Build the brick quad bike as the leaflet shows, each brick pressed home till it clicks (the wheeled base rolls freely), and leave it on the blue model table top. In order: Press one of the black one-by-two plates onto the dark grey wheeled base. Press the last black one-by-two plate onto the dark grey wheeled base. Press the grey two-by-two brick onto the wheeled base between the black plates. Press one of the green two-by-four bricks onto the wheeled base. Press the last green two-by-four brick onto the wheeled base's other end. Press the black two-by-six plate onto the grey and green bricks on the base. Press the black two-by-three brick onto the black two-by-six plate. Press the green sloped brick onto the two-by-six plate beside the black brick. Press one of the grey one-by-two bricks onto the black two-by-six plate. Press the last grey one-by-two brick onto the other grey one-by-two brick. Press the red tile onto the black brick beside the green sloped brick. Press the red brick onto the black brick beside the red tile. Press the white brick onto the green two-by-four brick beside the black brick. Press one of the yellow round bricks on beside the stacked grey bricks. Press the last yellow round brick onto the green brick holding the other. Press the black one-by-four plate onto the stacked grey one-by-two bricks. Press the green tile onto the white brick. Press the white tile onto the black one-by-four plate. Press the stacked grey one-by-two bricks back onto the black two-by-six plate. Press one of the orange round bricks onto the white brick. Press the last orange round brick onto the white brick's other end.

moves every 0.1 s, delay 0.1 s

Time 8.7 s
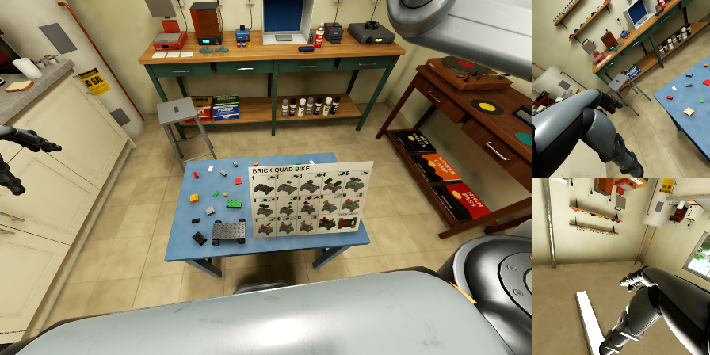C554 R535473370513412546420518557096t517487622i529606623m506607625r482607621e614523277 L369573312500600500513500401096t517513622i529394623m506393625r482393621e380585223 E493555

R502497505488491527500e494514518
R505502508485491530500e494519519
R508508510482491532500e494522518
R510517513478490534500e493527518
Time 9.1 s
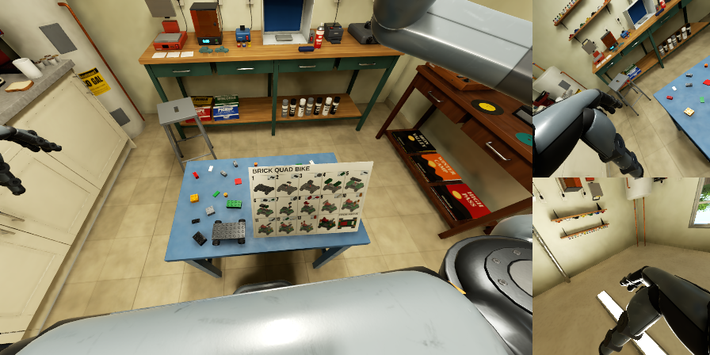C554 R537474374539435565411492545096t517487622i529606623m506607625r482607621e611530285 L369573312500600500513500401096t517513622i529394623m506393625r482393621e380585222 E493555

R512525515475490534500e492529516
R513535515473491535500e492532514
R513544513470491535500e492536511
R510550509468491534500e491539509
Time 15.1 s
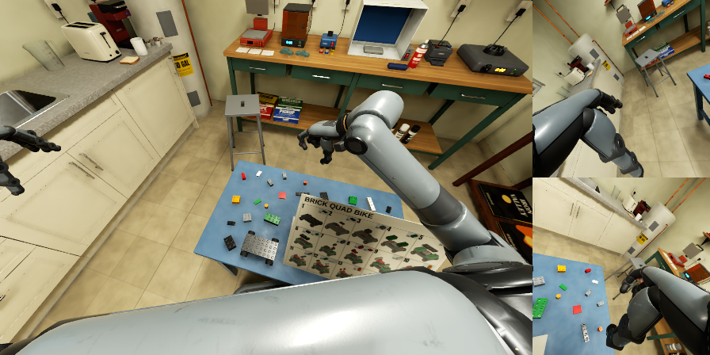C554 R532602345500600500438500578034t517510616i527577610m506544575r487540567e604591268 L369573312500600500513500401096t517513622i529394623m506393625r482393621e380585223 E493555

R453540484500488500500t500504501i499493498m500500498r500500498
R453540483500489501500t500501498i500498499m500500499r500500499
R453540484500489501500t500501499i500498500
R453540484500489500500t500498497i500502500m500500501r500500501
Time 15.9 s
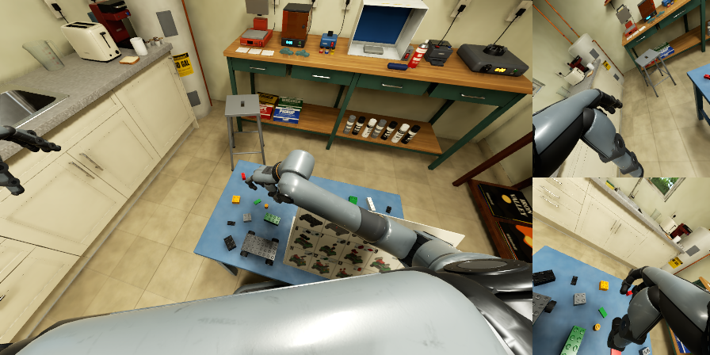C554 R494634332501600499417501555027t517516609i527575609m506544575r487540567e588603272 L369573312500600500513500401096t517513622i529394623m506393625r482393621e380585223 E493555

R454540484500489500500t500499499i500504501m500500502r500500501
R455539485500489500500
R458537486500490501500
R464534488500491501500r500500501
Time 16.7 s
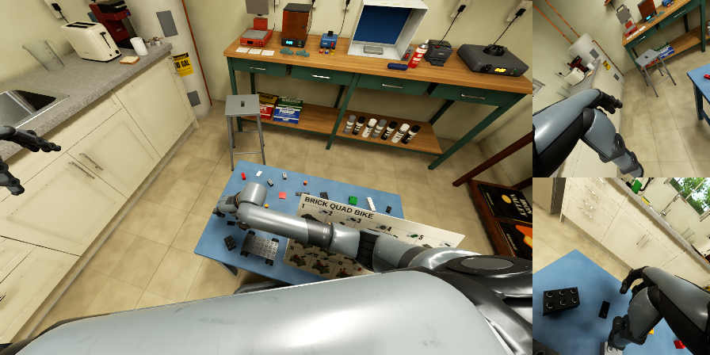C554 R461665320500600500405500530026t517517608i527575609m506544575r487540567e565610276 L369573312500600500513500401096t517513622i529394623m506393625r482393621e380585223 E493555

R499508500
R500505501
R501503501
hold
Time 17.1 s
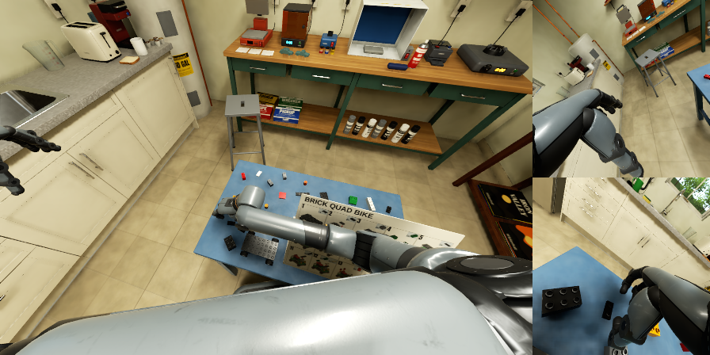C554 R460668320500600500405500530026t517517608i527575609m506544575r487540567e563611276 L369573312500600500513500401096t517513622i529394623m506393625r482393621e380585223 E493555

hold
hold
hold
R501500495501499500500
R501501491
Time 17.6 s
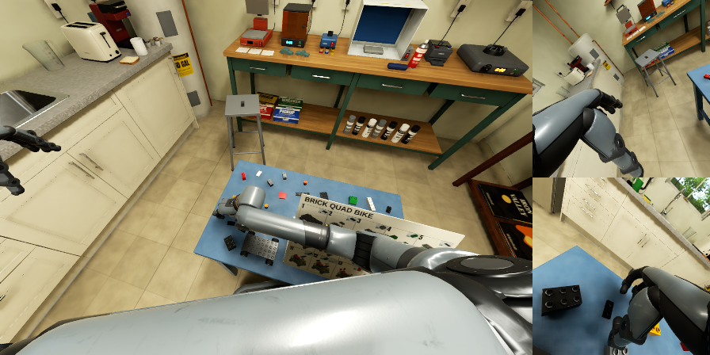C554 R461669320500600500405500530026t517517608i527575609m506544575r487540567e563611276 L369573312500600500513500401096t517513622i529394623m506393625r482393621e380585223 E493555

R501508493
R501515497
R500516500
R500513501
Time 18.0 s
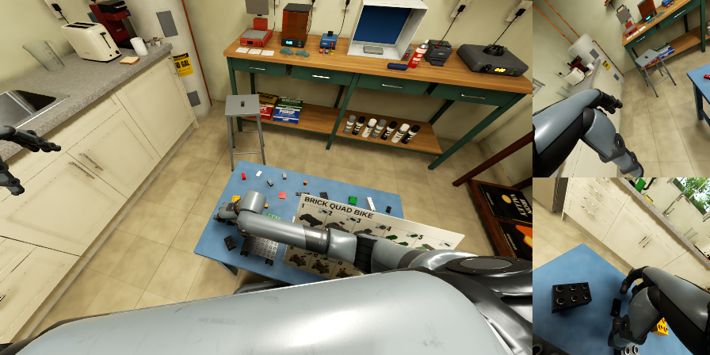C554 R461672318500600500405500530026t517517608i527575609m506544575r487540567e563612274 L369573312500600500513500401096t517513622i529394623m506393625r482393621e380585223 E493555

R500508500500500501500
R500505500
hold
hold
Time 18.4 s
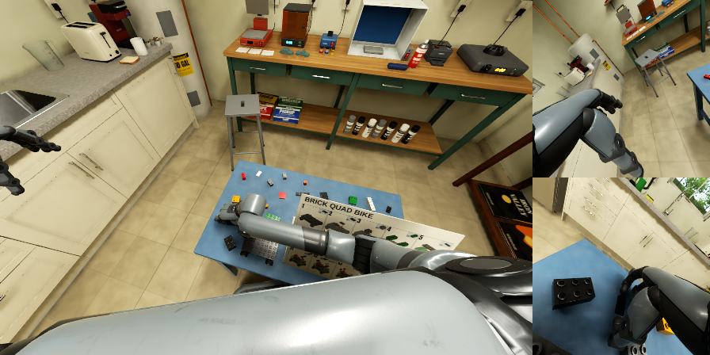C554 R461676318500600500404499530026t517517608i527575609m506544575r487540567e563612273 L369573312500600500513500401096t517513622i529394623m506393625r482393621e380585223 E493555

hold
Rt500503500i500497500
Rt500505500i500495500
hold
R500500500t500504500i500495500
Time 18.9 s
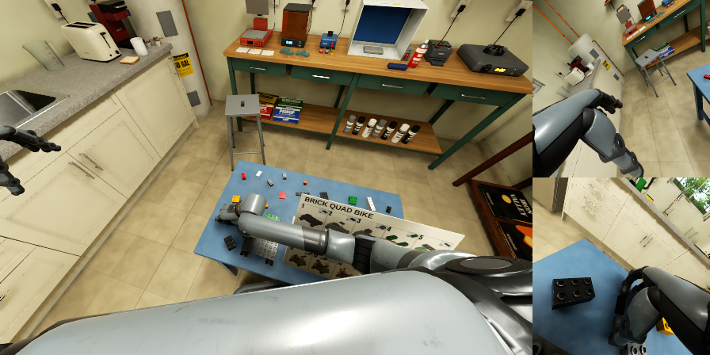C554 R461676318500600500405499530022t517520608i526572609m506544575r487540567e563612273 L369573312500600500513500401096t517513622i529394623m506393625r482393621e380585223 E493555

Ri500495500
Ri500495500
Rt500502500i500495500
Rt500500499i500499500
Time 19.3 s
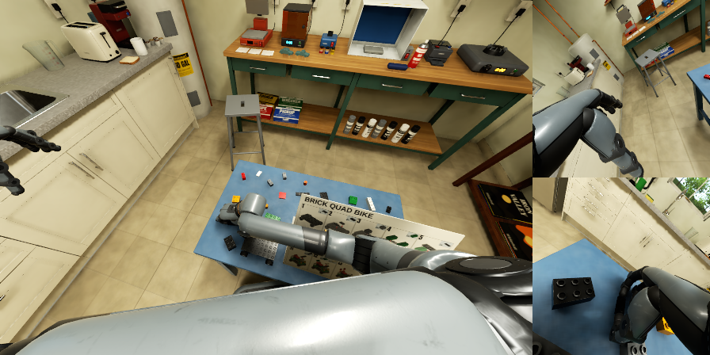C554 R461676318500600500405500530016t517522608i526566609m506544575r487540567e563612273 L369573312500600500513500401096t517513622i529394623m506393625r482393621e380585223 E493555

Rt501504499i500496498m500500497r500500498
Rt501508497i500493496r500500497
R500499500t501509498i500492496m500500497
R500493500t500510497i499490496m500500497r500500497
R501485499t501509497m500500497r500500497
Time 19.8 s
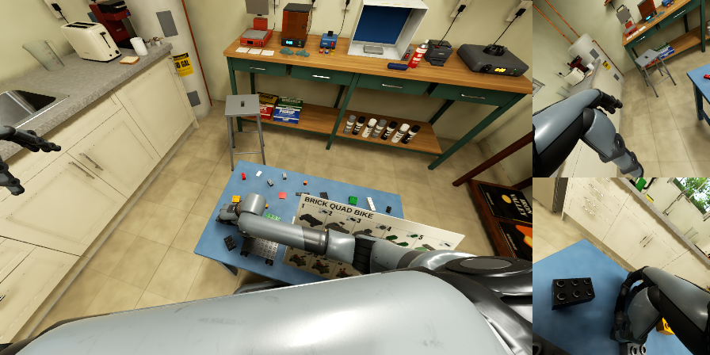C554 R461675318500600500405500530015t517524607i526566608m506544572r487540564e563612273 L369573312500600500513500401096t517513622i529394623m506393625r482393621e380585223 E493555

R506477494t501510497m500500497
R513474486500502500500m500500497r500500497
R525478474500505500500
R535485464500507499500m500500497r500501497
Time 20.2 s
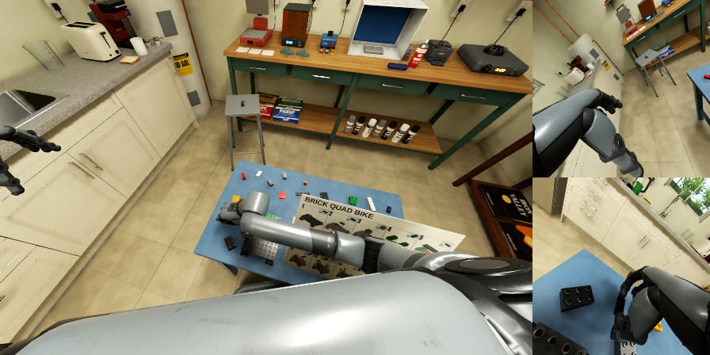C554 R465666314499600501405499532014t517524608i526566609m506544568r487540560e568612271 L369573312500600500513500401096t517513622i529394623m506393625r482393621e380585222 E493555

R539490459500508499500
R539492458499508499500m500500497r500501498
R534495463499507499500
R529498469500506500500
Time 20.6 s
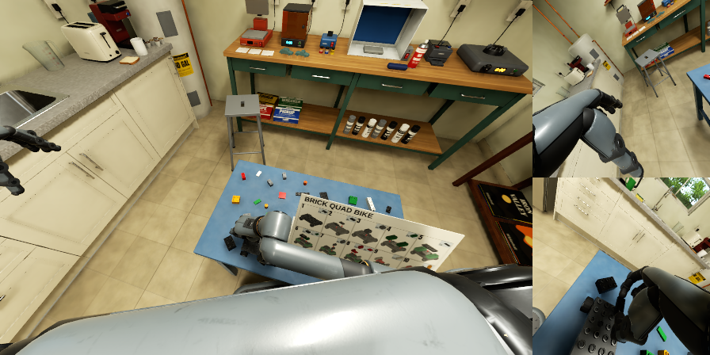C554 R479661299500600500409500542014t517524608i526566609m506544566r487541558e582611254 L369573312500600500513500401096t517513622i529394623m506393625r482393621e380585223 E493555

R522503476500504500500m500501499r500501499
R517507482
R509508490499501499500
R503507497
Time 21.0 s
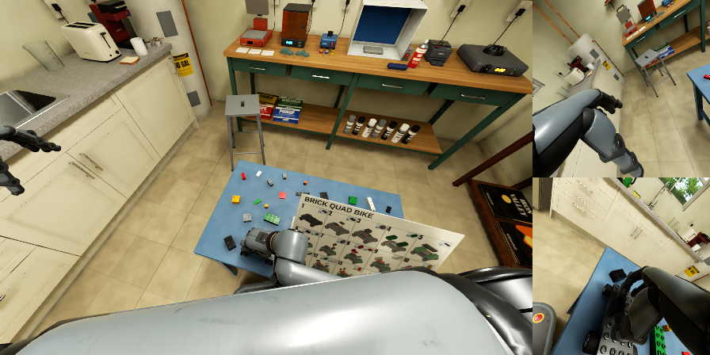C554 R489662288500600500412500547015t517524608i526566609m506545564r486542556e591607240 L369573312500600500513500401096t517513622i529394623m506393625r482393621e380585223 E493555

R500506500
R500504500
hold
hold
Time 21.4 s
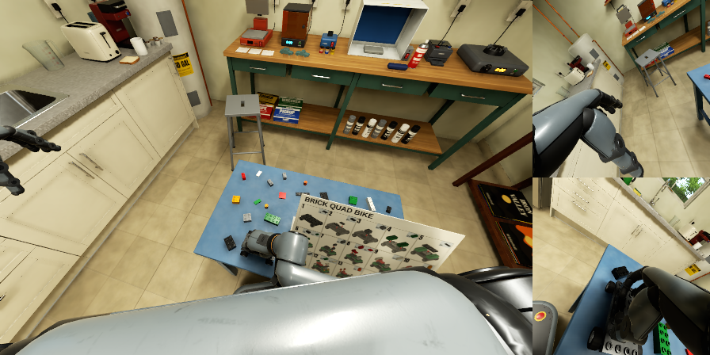C554 R490664288500600500412500548015t517524608i526566609m506545564r486542556e591607239 L369573312500600500513500401096t517513622i529394623m506393625r482393621e380585222 E493555

hold
R500501500
hold
R500500500
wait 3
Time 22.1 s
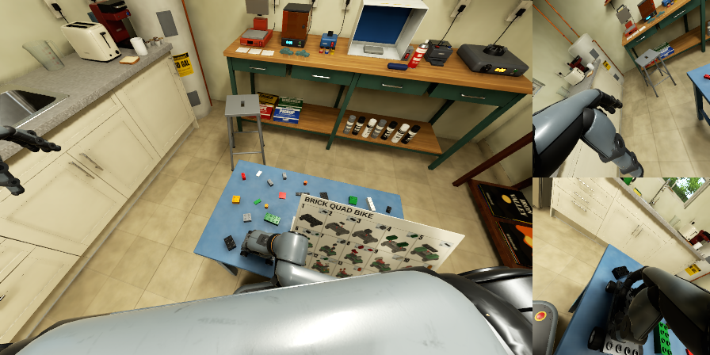C554 R490665288500600500412501548015t517524608i526566609m506545564r486542556e591607239 L369573312500600500513500401096t517513622i529394623m506393625r482393621e380585223 E493555

R498501500501499497500
R497502500501499495500
R498502500501499496500
R499502501
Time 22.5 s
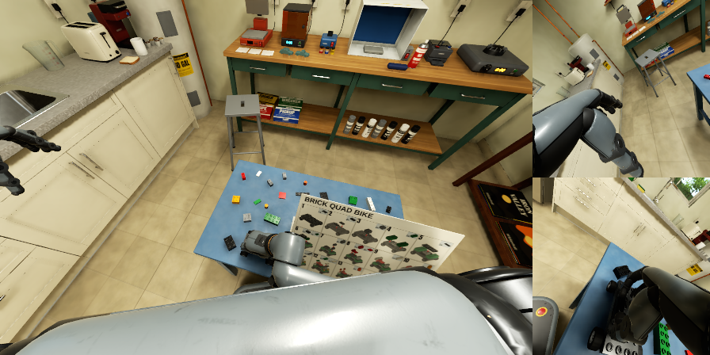C554 R489665288505600500412504547015t517525608i526566609m506545564r486542556e590608240 L369573312500600500513500401096t517513622i529394623m506393625r482393621e380585223 E493555

R500502500
R500502500
R500502500
R500502500
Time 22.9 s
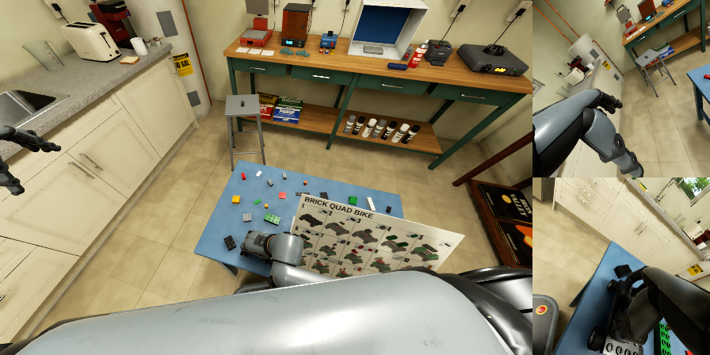C554 R489666288506600501412504547015t517525608i526566609m506545564r486542556e589609240 L369573312500600500513500401096t517513622i529394623m506393625r482393621e380585223 E493555

hold
hold
Rt502507497i499492497
R500500500t501503499i500497499
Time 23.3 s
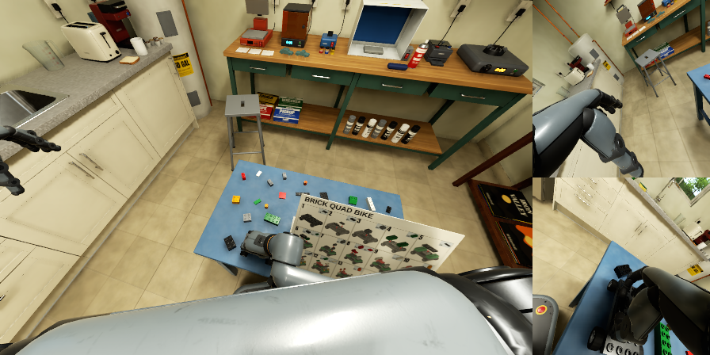C554 R489666288505600501412504547015t517525608i526566609m506545564r486542556e589609240 L369573312500600500513500401096t517513622i529394623m506393625r482393621e380585223 E493555

R500499500t500499500i500501500
Rt500498500
R500496500t500497500i500502500
R501492499t500497500i500503500
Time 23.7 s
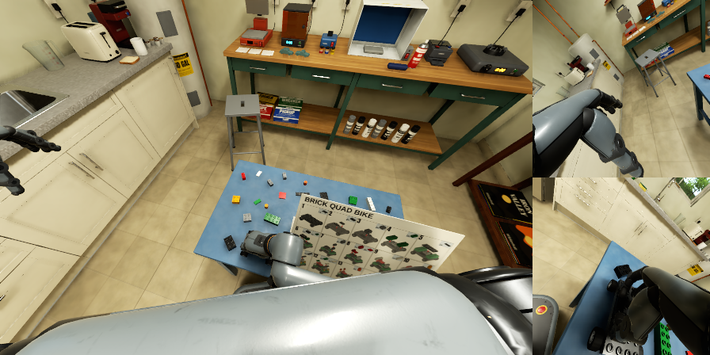C554 R489666288506600501412504547016t517523608i526567609m506545564r486542556e589609240 L369573312500600500513500401096t517513622i529394623m506393625r482393621e380585223 E493555

R504491499t500494500i501507500m500499505r500499504
R509493498t501496500m500500506r500499505
R516497496m500500506r500500506
R519500495m500500506r500499506
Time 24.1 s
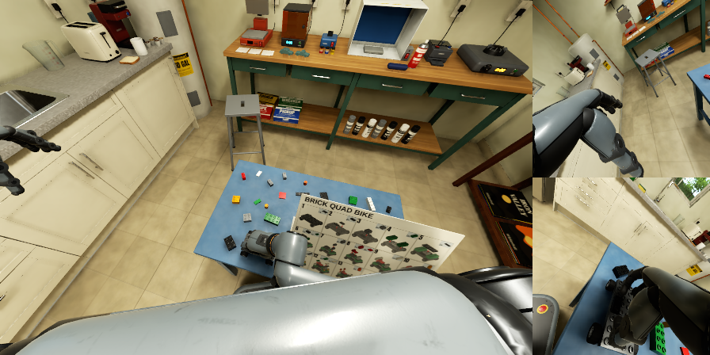C554 R491663287505600501412504547024t517518608i526573609m506544568r487542560e591608240 L369573312500600500513500401096t517513622i529394623m506393625r482393621e380585223 E493555

R514504497m500499505
R505508499t500500499r500499503
R500509500m500500502
R499508500r500500501
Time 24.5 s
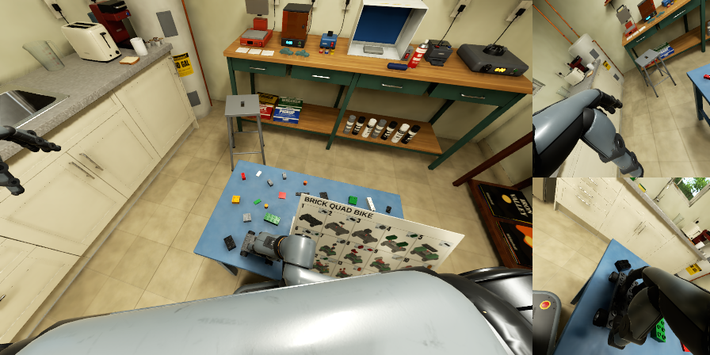C554 R496665286505600501412504547024t518518608i526573608m506543574r487541566e595604238 L369573312500600500513500401096t517513622i529394623m506393625r482393621e380585223 E493555

Ri500502501
R502505499i500503502
Ri500504503
hold
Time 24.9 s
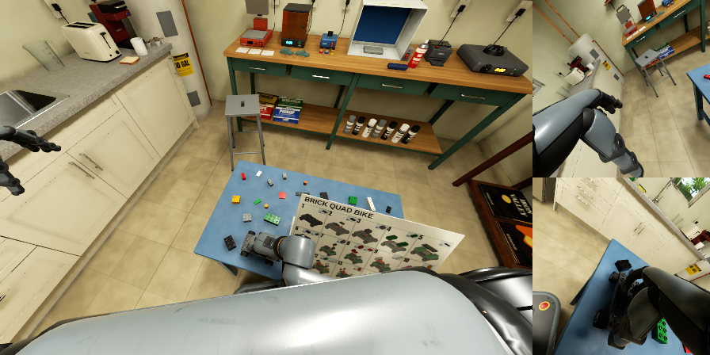C554 R496665286504600501412503547024t518518607i526572607m506544575r487541566e595604238 L369573312500600500513500401096t517513622i529394623m506393625r482393621e380585223 E493555

Ri501505504
R501500499
R501495499
R501492499i500504503
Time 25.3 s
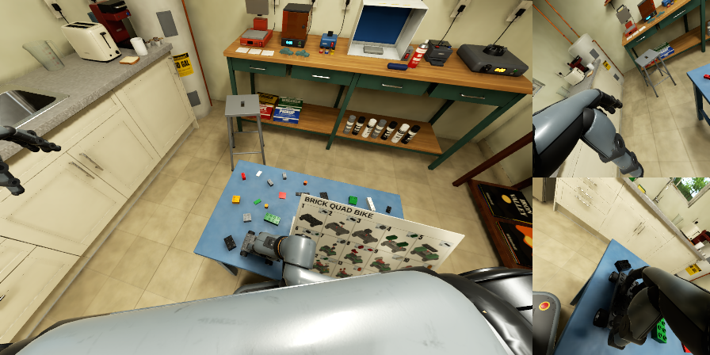C554 R496665286505600501412504547025t518518607i527575609m506544575r487541566e595604237 L369573312500600500513500401096t517513622i529394623m506393625r482393621e380585223 E493555

R500491500
R500494500i500498499
Ri500497498
hold
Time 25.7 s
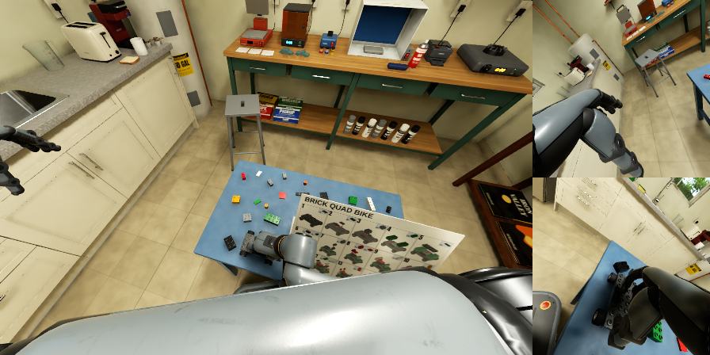C554 R496662286505600501412504547026t518518607i527577611m506544575r487541566e596604238 L369573312500600500513500401096t517513622i529394623m506393625r482393621e380585223 E493555

hold
hold
R499499501e507495518
Re513489536
Re514486543
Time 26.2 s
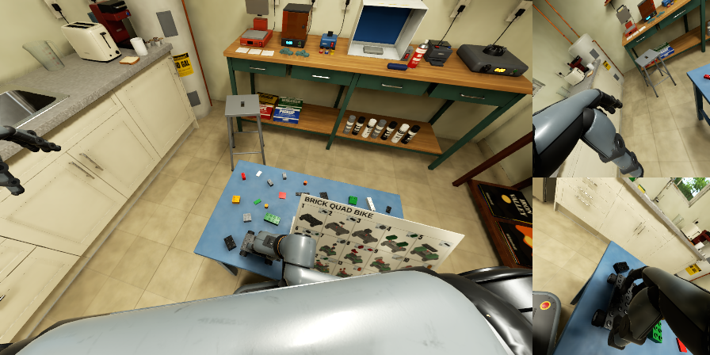C554 R496662286505600501412504547025t518518607i527575609m506544575r487541566e597603241 L369573312500600500513500401096t517513622i529394623m506393625r482393621e380585223 E493555

Re512484543
R500500500e509483542
Re505482541
Re503482540
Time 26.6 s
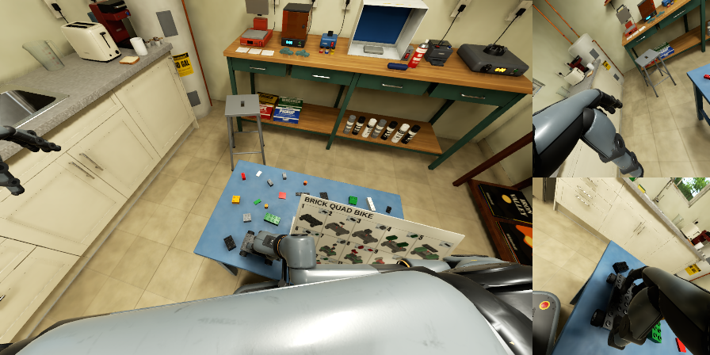C554 R496662286506600501412504547025t518518607i527575609m506544575r487541566e602597258 L369573312500600500513500401096t517513622i529394623m506393625r482393621e380585222 E493555

Re500481538
Re498480537
Re495480536
Re493480535
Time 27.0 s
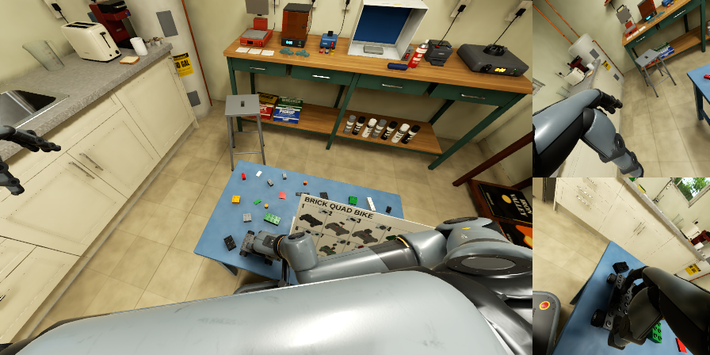C554 R496662286506600501412505547025t518518607i527575609m506544575r487541566e602589275 L369573312500600500513500401096t517513622i529394623m506393625r482393621e380584222 E493555

R499499500e490479534
Re488478534
Re487480530
hold
